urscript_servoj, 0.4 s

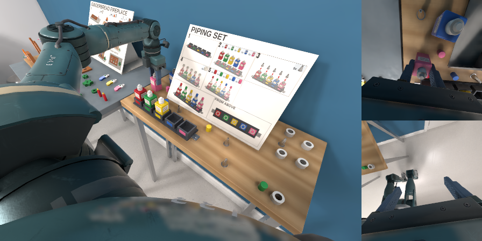R joints 119 80 -82 127 -63 115 -127, 287 -326 242, 0 0 -100, 0 -100 0, 110. L joints 96 66 -104 60 96 -84 -14, 486 561 51, -1 1 -100, -13 -99 -1, 37. Torso joints 364. Base. Camera 90 54 433, 52 47 -72, 67 -75 0
servoj([2.0749, 1.4001, -1.4391, 2.2189, -1.0944, 2.0002, -2.2123]) # right
rq_move(0) # right
servoj([1.6752, 1.1490, -1.8188, 1.0408, 1.6768, -1.4732, -0.2459]) # left
rq_move(169) # left
set_torso([0.364])
set_base([0.000, 0.000, 0.0000])

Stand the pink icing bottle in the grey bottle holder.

servoj([2.0772, 1.3979, -1.4375, 2.2159, -1.0917, 2.0032, -2.2114]) # right
servoj([1.8735, 1.1789, -1.8456, 1.1599, 1.6676, -1.6329, -0.1356]) # left
rq_move(176) # left
set_torso([0.363])
set_base([0.000, 0.000, 0.0002])
